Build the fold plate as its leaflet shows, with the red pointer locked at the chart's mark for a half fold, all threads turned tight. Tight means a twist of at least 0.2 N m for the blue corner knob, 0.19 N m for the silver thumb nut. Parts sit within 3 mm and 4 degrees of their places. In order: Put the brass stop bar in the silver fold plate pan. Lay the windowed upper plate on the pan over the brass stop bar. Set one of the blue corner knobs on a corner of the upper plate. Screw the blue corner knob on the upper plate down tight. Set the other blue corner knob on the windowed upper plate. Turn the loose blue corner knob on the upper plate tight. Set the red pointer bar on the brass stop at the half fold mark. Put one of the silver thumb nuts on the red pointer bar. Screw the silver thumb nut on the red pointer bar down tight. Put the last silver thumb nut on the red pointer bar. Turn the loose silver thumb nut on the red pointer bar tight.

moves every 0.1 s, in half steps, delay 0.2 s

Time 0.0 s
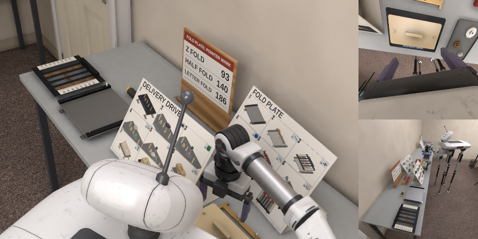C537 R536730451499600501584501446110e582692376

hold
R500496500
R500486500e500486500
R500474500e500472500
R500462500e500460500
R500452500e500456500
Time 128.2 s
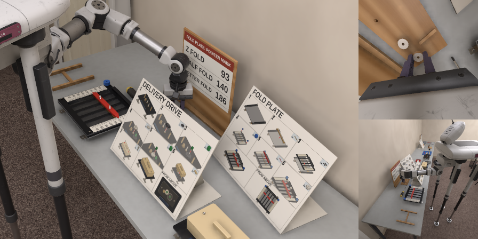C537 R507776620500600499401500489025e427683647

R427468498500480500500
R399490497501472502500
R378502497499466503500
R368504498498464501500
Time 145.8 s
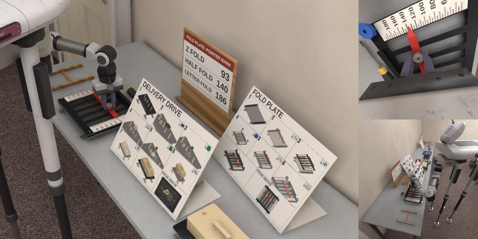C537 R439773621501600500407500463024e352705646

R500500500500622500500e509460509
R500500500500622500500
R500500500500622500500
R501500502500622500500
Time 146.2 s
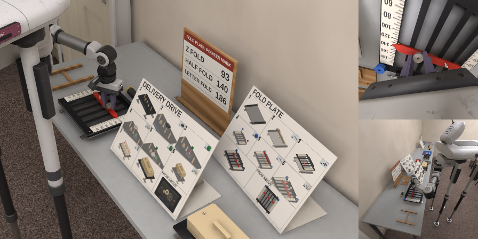C537 R439773621501600500412501548024e354695648

R501500502500622500500
R501500502500620500500
R501500502500620500500
R501500502500622500500
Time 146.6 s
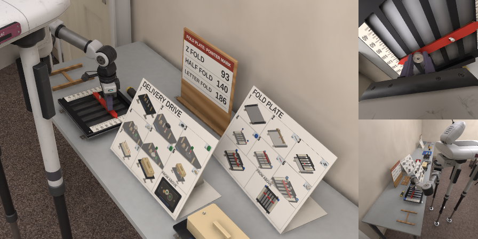C537 R439773621501600500481500598024e357686649

R500500500500622500500
R501500502500622500500
R501500502500622500500e512474501
R501500502500622500500
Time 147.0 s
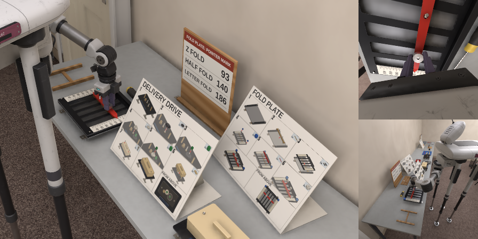C537 R439773621501600499563500578024e361678650

R500500500500622500500
R500500500500622500500
R500500500500622500500
R500500500500622500500
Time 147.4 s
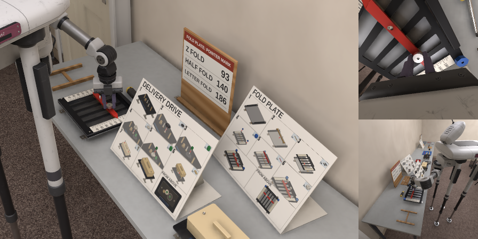C537 R439773621501600499599499490024e364670650

R500500500500622500500
R502500499500622500500
R502500499500616500510e496506502
R500500500500584500508
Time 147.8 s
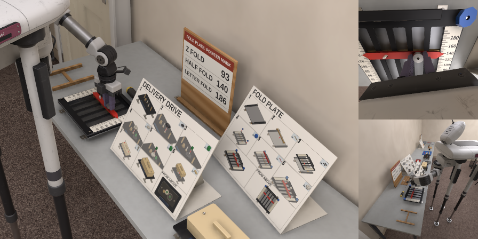C537 R439773621500600499564499423024e367666650

R501500502500548500500e492512502
R500500500500522500500
hold
hold
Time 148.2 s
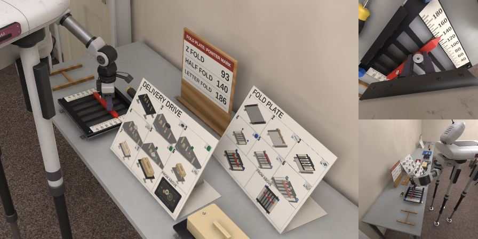C537 R439773621500600499508499400024e367667650

hold
hold
hold
R500500500500450500500
R500500500500402500500
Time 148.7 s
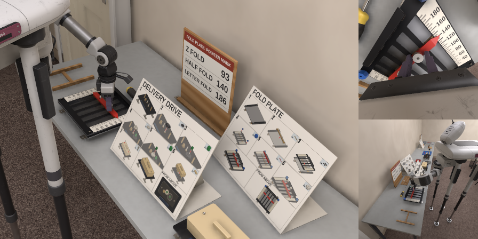C537 R439773621500600499505499400032e367667650

R500500500500380500500
R500500500500378500500
R500500500500378500500e478534501
R500500500500378500500
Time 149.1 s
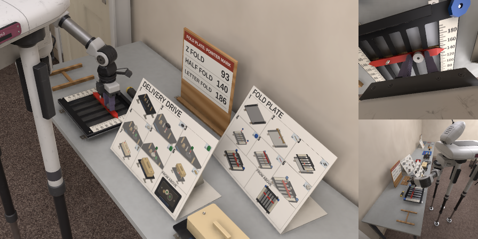C537 R439773621500600499565499424032e365670650

R500502500500378500500
R500500500500378500500
R500500500500378500500e478538498
R500500500500380500500
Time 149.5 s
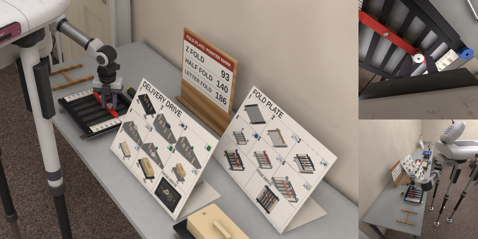C537 R439773621501600499599499513032e360678650

R500502500500380500500
R500500500500378500500
R500500500500378500500e485540497
R498500501500378500500
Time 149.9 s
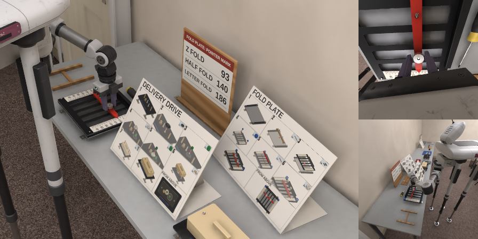C537 R439773621501600499562500578032e358684650

R498500501500378500500e482546492
R500500500500378500500
R500502500500378500500
R500502500501378502500
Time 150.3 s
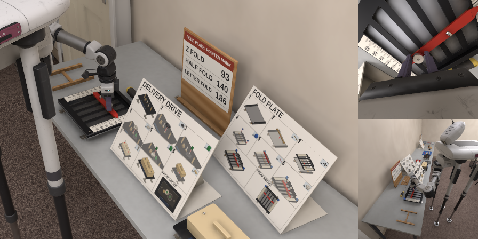C537 R439773621501600499479501598032e354693648

R499500498499378503500e493548490
R500500500500378500500
R500500500500380500500
R500500500501380502500e494554485
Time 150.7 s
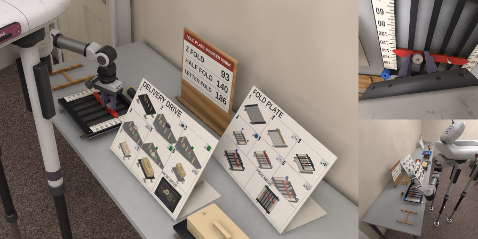C537 R439773621500600499411501546032e353702646

R500500500501378502500
R500502500501384502468
R499502498500416500500
R499500498500452500500
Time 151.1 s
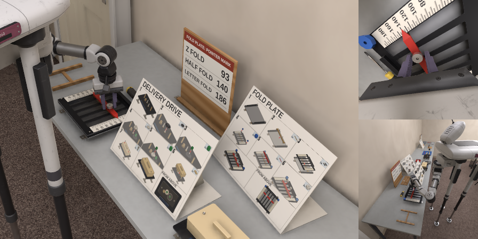C537 R439773621500600500408500461032e351713643

R500500500500480500500
R500500500
hold
hold
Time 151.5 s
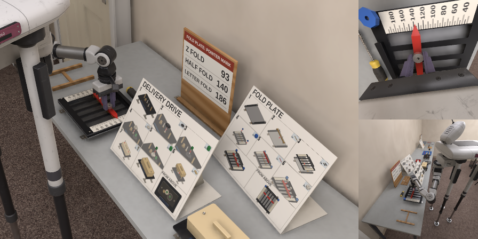C537 R439773621501600499425500434025e350718641

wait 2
R500500500500548500500
R500500500500596500500
R500500500500618500500e506450520
R500500500500620500500
R500500500500620500500
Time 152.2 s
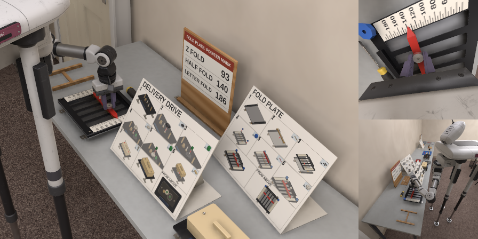C537 R439773621501600499407500462025e351714643

R500500500500620500500
R500500500500620500500
R500500500500622500500e507460510
R501500502499622498500
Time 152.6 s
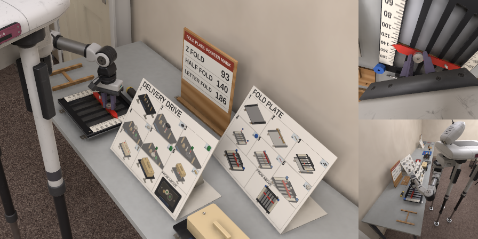C537 R439773621500600500411501546025e353703646

R501500502499620498500
R501500502500620500500
R500500500500620500500
R500500500500620500500
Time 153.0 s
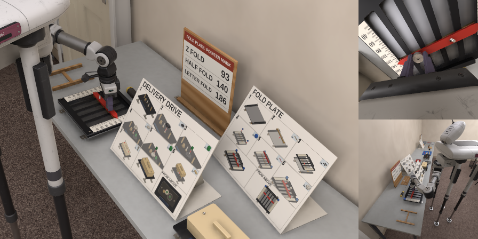C537 R439773621501600500479501598025e355694648

R498500501500620500500
R501498502500622500500e509462504
R501498502500622500500
R501498502500620500500
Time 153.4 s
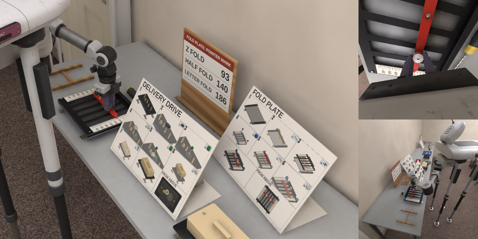C537 R439773621501600499561500580025e358685650

R498498501500620500500
R498498501500620500500
R500500500500620500500
R501500502500620500500
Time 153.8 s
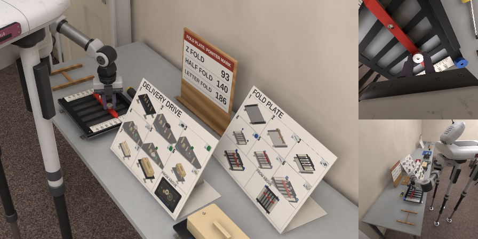C537 R439773621501600499600499505025e361677650

R501498502500622500500
R500498500502622499500
R500498500502614499510
R500498500500584500507
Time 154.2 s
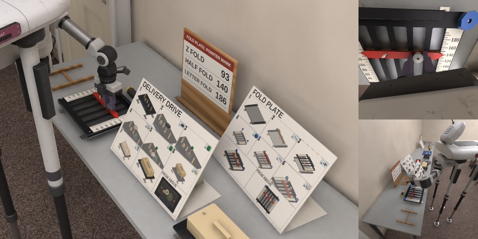C537 R439774621500600499568499426025e365670650

R500498500500550500500
R500498500500522500500
hold
R500500500
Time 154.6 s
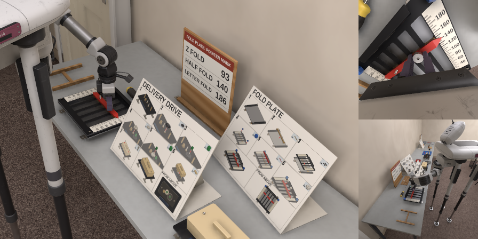C537 R439774621500600499512499401025e368666650

hold
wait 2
R500500500500450500500e488518502
R500500500500402500500
R500500500500380500500
